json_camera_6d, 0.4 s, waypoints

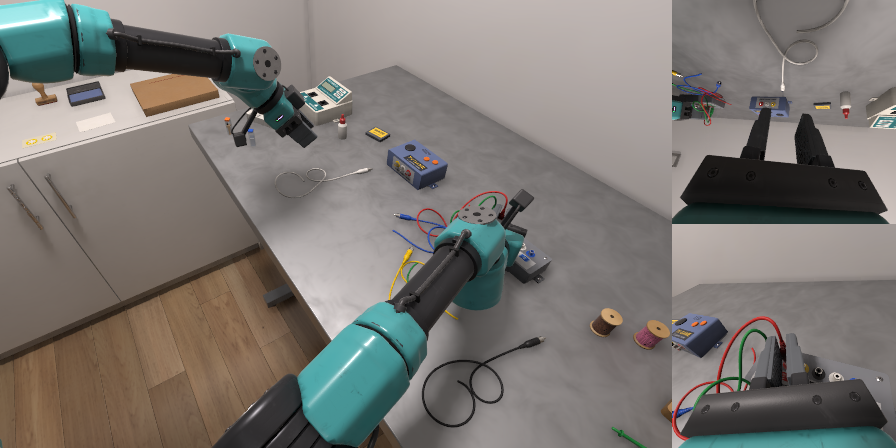R 310 -13 711, 52 -49 69, 85 37 -37, 10. L -65 -192 797, 59 46 66, -22 -70 68, 32. Camera 567, 0 -70 -72
{"right": {"position": [0.310, -0.013, 0.711], "rotation": [0.076, -0.784, -0.616, 0.849, 0.375, -0.372], "gripper": 0.010}, "left": {"position": [-0.065, -0.192, 0.797], "rotation": [-0.775, 0.547, 0.317, -0.218, -0.702, 0.678], "gripper": 0.032}}

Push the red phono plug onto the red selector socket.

{"right": {"position": [0.310, 0.000, 0.723], "rotation": [0.077, -0.789, -0.610, 0.852, 0.370, -0.370], "gripper": 0.000}, "left": {"position": [-0.064, -0.192, 0.797], "rotation": [-0.777, 0.544, 0.317, -0.214, -0.701, 0.680], "gripper": 0.032}}
